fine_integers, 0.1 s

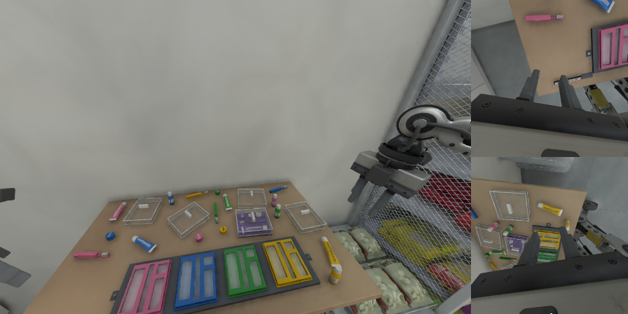R 367 -376 194, 6 13 -99, -94 -32 -10, 36. L 367 379 136, 15 -7 -99, -42 -91 0, 36. Base. Head -10 27. Camera 130 -16 473, 88 -15 -45, -17 -99 0
36733,-37623,19439,-24398,17433,454,3627,36749,37862,13649,30191,-6642,2591,3600,0,0,0,-1709,4653

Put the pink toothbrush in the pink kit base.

36723,-37634,16837,-20352,21956,888,3627,36748,37854,13672,30194,-6638,2589,3600,-22,2,-3,-1709,4653
